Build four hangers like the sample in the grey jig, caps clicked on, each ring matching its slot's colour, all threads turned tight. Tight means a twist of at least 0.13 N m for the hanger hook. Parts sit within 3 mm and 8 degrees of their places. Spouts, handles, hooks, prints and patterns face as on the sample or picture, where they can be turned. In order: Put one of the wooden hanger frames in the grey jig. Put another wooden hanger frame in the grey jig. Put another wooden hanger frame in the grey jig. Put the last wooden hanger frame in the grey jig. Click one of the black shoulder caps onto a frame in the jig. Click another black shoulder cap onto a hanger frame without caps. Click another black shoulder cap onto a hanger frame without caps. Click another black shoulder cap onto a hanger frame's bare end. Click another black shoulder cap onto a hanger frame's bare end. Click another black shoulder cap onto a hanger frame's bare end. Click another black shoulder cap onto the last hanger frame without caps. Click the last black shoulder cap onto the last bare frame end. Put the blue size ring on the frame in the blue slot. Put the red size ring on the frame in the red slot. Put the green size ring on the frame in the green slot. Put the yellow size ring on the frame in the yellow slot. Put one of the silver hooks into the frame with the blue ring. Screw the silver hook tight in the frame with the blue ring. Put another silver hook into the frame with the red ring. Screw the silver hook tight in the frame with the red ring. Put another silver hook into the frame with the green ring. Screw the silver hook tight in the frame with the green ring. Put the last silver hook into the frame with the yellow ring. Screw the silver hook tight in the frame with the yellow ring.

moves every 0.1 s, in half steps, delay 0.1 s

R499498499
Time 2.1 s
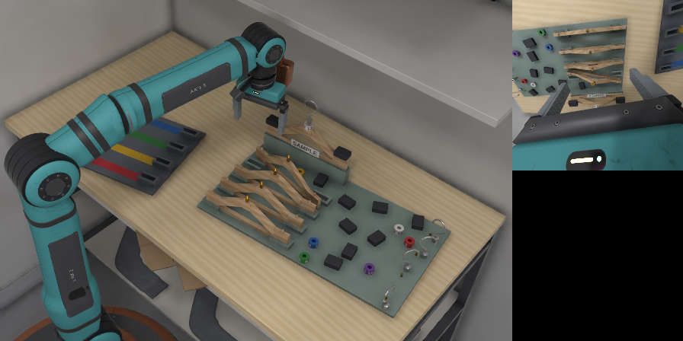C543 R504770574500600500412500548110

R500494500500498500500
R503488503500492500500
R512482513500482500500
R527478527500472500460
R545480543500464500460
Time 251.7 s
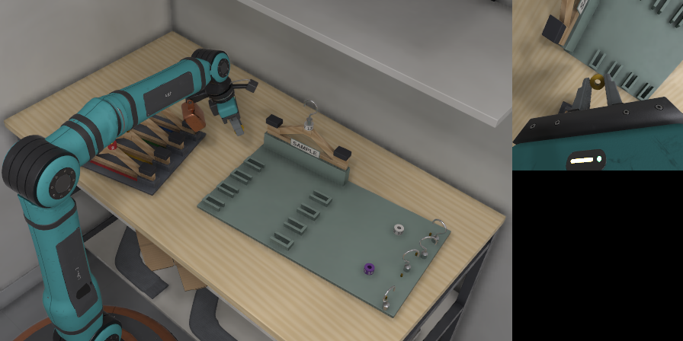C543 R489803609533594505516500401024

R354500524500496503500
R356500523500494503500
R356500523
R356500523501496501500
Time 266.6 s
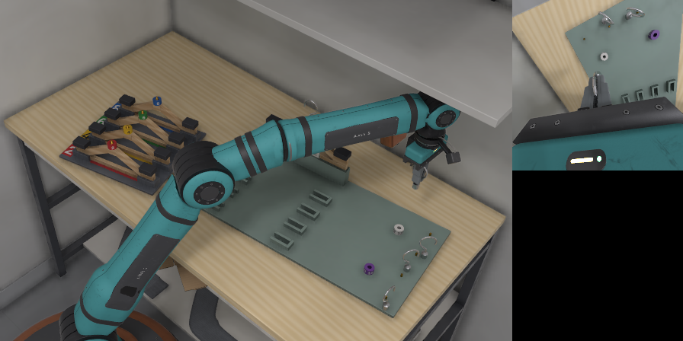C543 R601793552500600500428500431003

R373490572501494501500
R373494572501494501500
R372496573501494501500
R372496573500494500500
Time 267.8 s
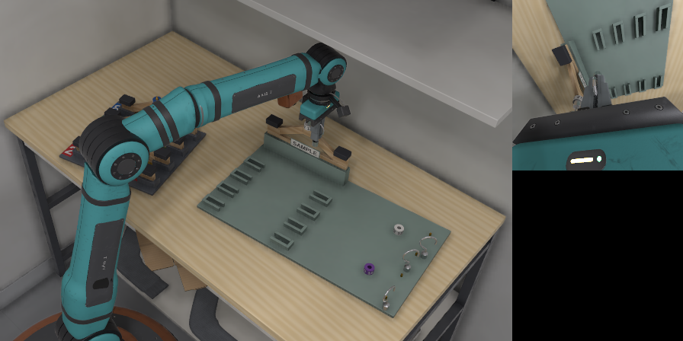C543 R540792589500600500436500423003

R373496572
R373498572501494501500
R373496572501494501500
R373498572501492501500
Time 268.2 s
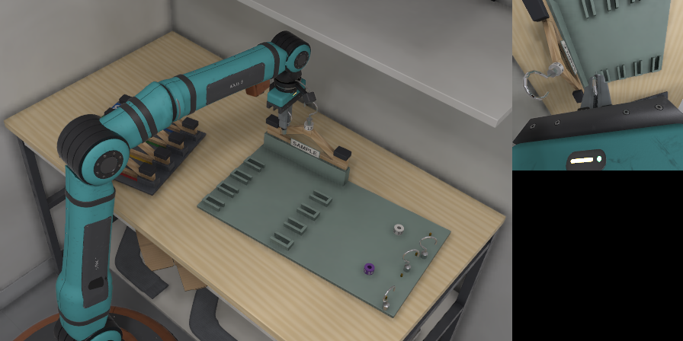C543 R519792601500600499439500421003

R372496573
R372498573501494501500
R373496575501494501500
R375496573501494501500
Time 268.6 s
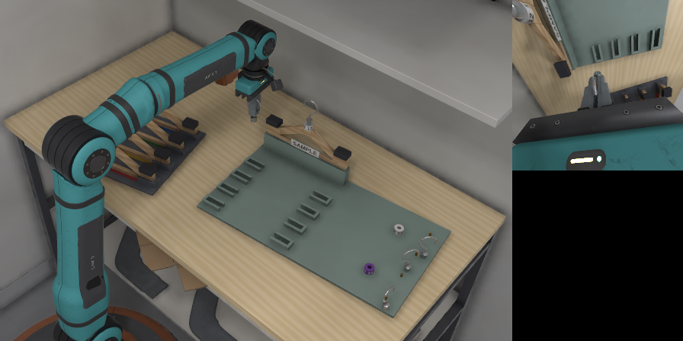C543 R499792614500600499441500419003

R375496573501494501500
R373498572501494501500
R372498573501492501500
R372498573
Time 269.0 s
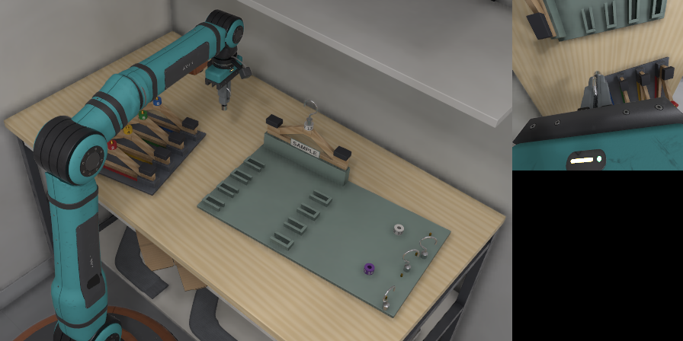C543 R478792626500600500444500417003

R375498573500494500500
R375498573500494500500
R375500573501492501500
R375502573501492501500
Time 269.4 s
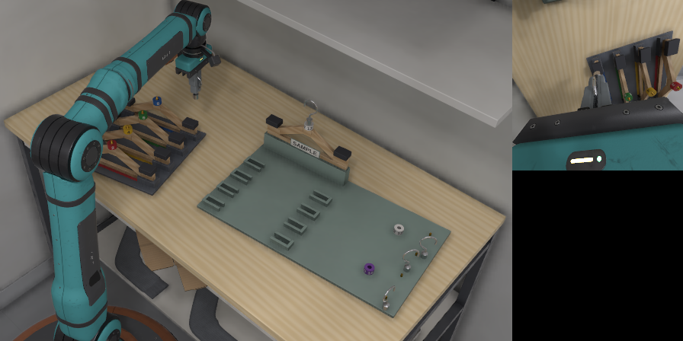C543 R458792638501600499447500415003

R376506572501494501500
R382516569501494501500
R392526563501494501500
R420534549501494501500
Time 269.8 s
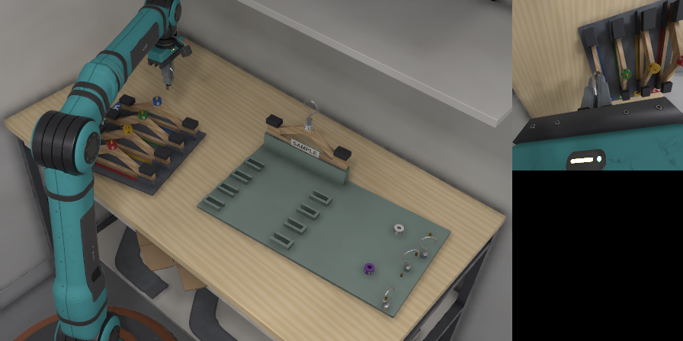C543 R438794650500600500451500413003

R449534530
R477524513
hold
hold
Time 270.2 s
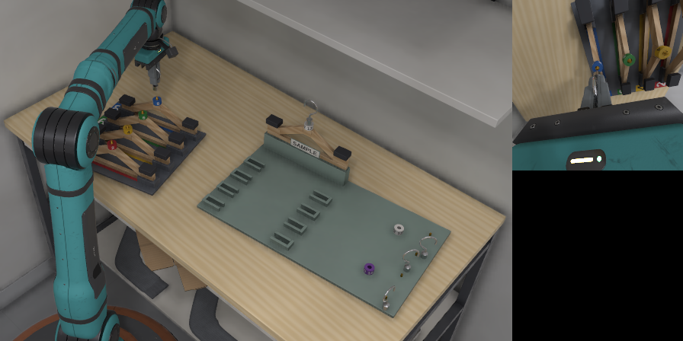C543 R430799656500600500452500412003

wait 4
R503498497
hold
hold
hold
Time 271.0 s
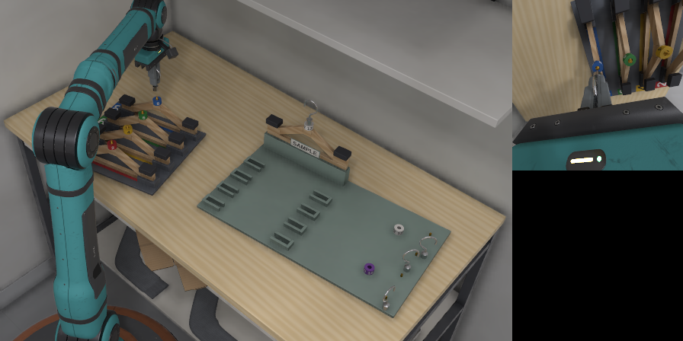C543 R430799656500600500453500412003

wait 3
R500508497
R500520497
R500528497
R500530497
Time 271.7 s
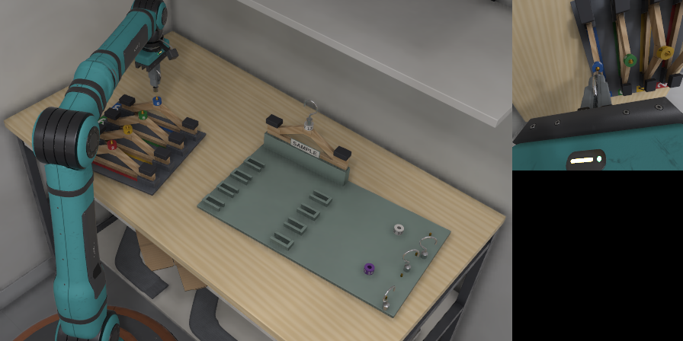C543 R430801656500600500453500412003

R500526497
R500520497
R500514497
R500510497
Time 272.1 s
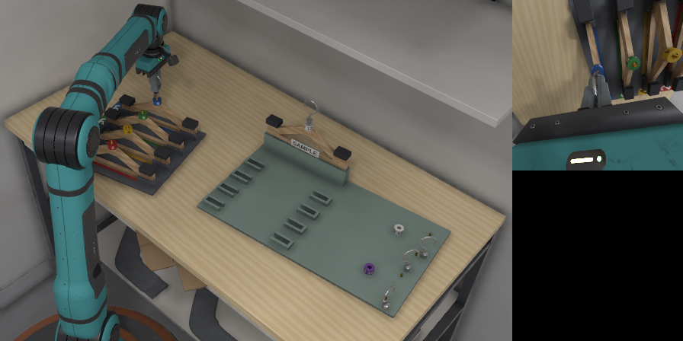C543 R430806656500600500453500412003

R501506499
hold
hold
R500500497500542500500
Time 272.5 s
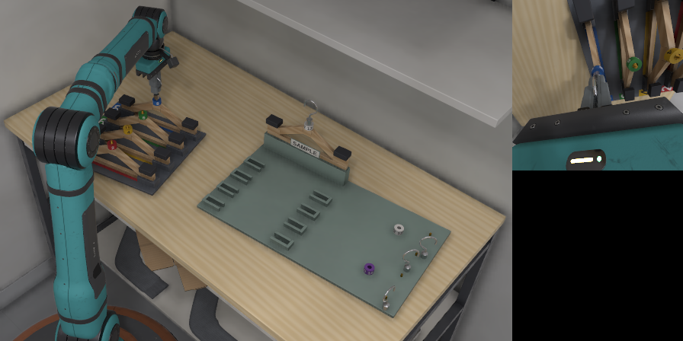C543 R430807656500600500453500412003

R500500497501586499500
R500500497501620499500
R500500497500632500500
R500500497500634500500
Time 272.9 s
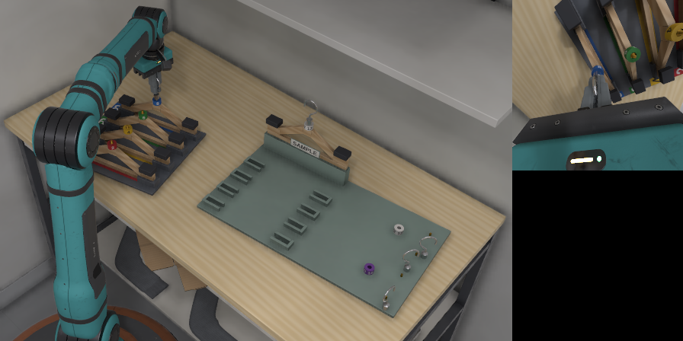C543 R430807656500600500424500435003

R500500497500636500500
R500500497500636500500
R500500497500638500500
R500500497500638500500
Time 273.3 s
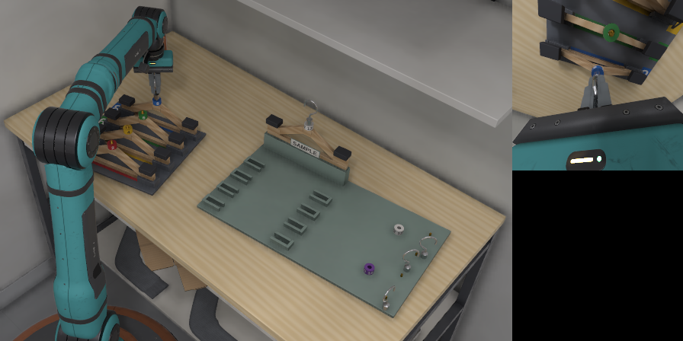C543 R430807656500600500400500505003

R500500497500638500500
R500500497500636500500
R501500499500636500500
R501500499500638500500
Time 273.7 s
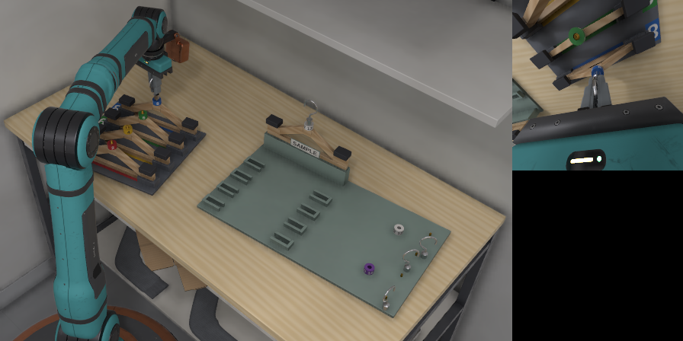C543 R430807656500600500432500574003

R501500499500638500500
R500500497500638500500
R500500497500636500500
R500500497500638500500
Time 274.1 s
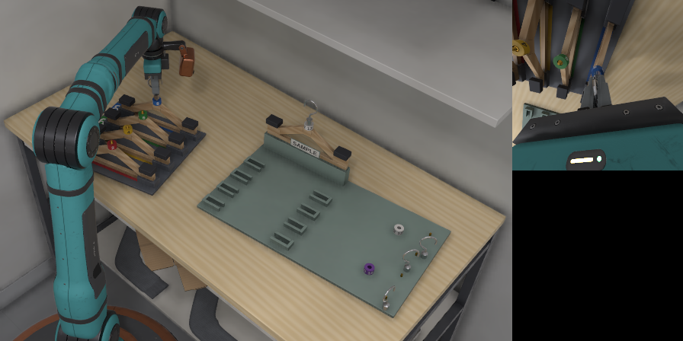C543 R430807656500600500503500600003

R501500499500638500500
R501500499500638500500
R501500499500636500500
R501500499500636500500
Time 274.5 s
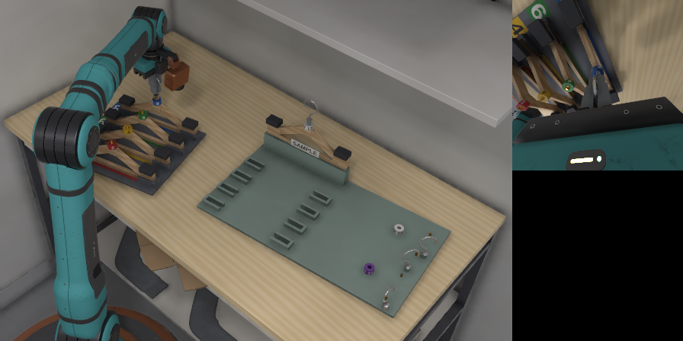C543 R430807656500600500572500569003

R501500499501630501540
R501500499501594501540
R500500497500554500540
R500498497500520500529
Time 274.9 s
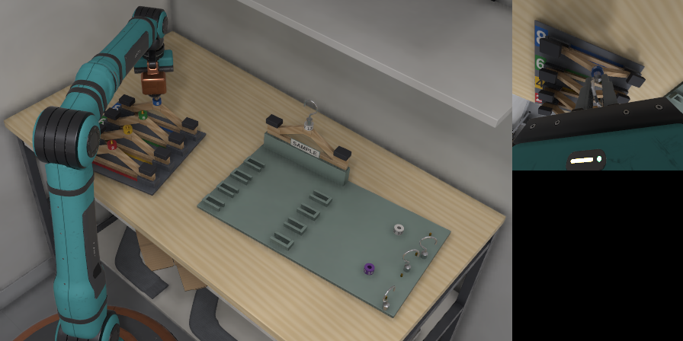C543 R430807656500600500600500505027

hold
hold
R500498497500494500500
R500496497500456500500
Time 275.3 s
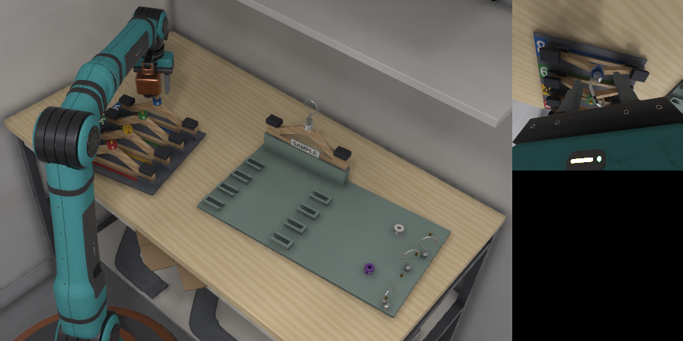C543 R430808656500600500600500496056

R500496497501414499500
R500494497501382499500
R500496497500368500500
R500496497500362500500
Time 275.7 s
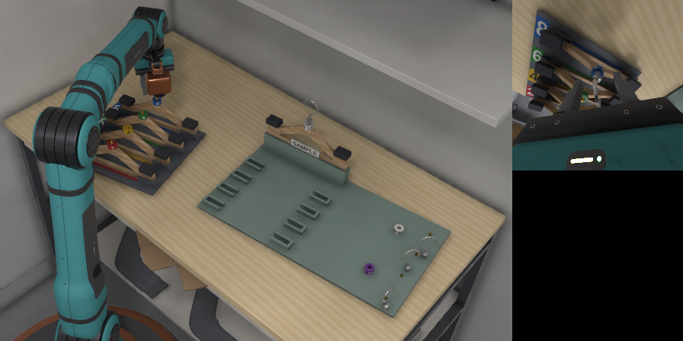C543 R430807656500600500594500533056

R501498499500362500500
R500496497500362500500
R500496497500362500500
R500498497500360500500
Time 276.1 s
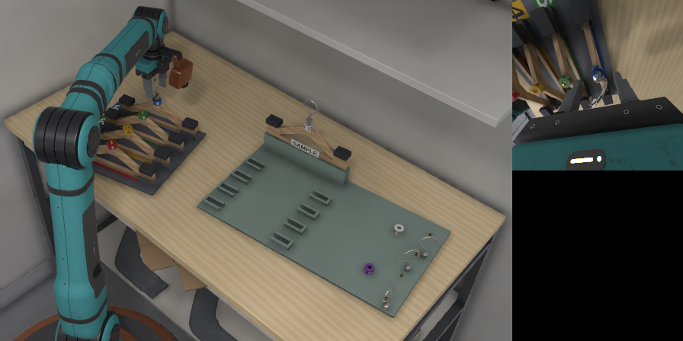C543 R430807656500600500544500590056

R500498497501360499500
R500498497501360499500
R500496497500362500500
R500496497500362500500
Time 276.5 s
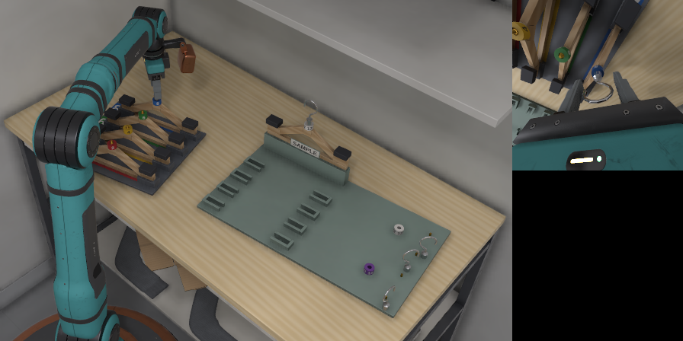C543 R430807656500600500466500594056

R501498499500362500500
R500498497501362501500
R500498497500362500500
R500498497500362500500
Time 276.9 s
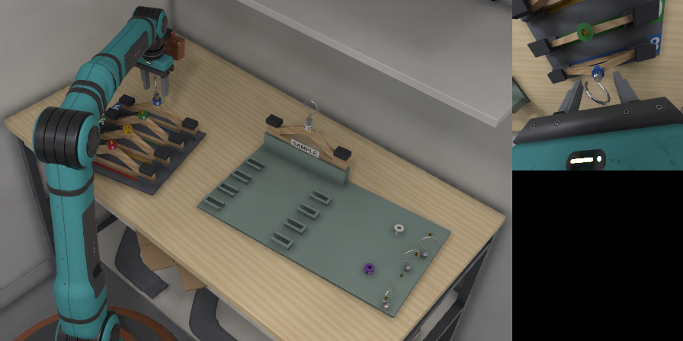C543 R430807656500600500409500542056

R500498497500362500500
R501496499500360500500
R501496499500360500500
R501496499500362500500
